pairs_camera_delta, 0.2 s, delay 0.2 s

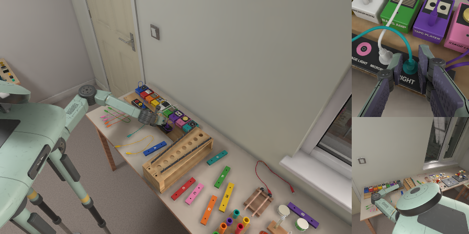R -89 21 1466, 32 8 94, 89 31 -33, 22. Base. Camera 1108, -1 -72 -70

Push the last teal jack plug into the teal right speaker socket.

position x=-40 y=-31 z=-65 rotation rx=-7.9 ry=-0.9 rz=+5.8 | base forward=+0 left=+0 turn_left=+0.0
